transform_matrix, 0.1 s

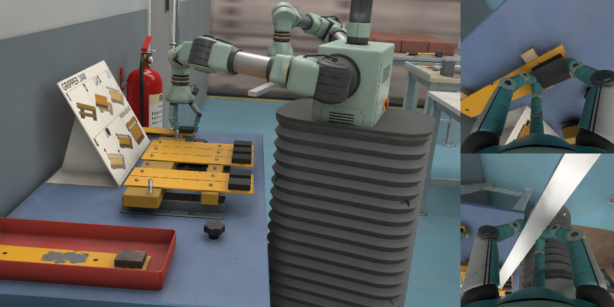R 341 -282 183, 0 0 -100, -100 0 0, 21, tips 0 -30 147, 9 10 142, -7 10 142. L 599 -15 37, 0 0 -100, -94 -35 0, 31, tips 0 56 146, 4 -6 145, -6 -6 145. Base. Camera -247 1578 516, 36 -88 -30, -92 -39 5
right matrix: 0.001 -1.000 -0.002 0.341 -1.000 -0.001 0.004 -0.282 -0.004 0.002 -1.000 0.183; gripper: 0.021; thumb: 0.000 -0.030 0.147; index: 0.009 0.010 0.142; middle: -0.007 0.010 0.142
left matrix: 0.347 -0.938 0.004 0.599 -0.938 -0.347 0.000 -0.015 0.001 -0.004 -1.000 0.037; gripper: 0.031; thumb: 0.000 0.056 0.146; index: 0.004 -0.006 0.145; middle: -0.006 -0.006 0.145
base: 0.000 0.000 0.000

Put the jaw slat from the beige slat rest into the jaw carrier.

right matrix: 0.001 -1.000 0.001 0.340 -1.000 -0.001 0.003 -0.282 -0.003 -0.001 -1.000 0.185; gripper: 0.005; thumb: 0.000 0.006 0.127; index: 0.009 -0.013 0.135; middle: -0.007 -0.013 0.135
left matrix: 0.346 -0.938 0.022 0.599 -0.938 -0.346 0.002 -0.016 0.006 -0.021 -1.000 0.061; gripper: 0.036; thumb: 0.000 0.023 0.141; index: -0.024 0.014 0.117; middle: 0.024 0.014 0.117
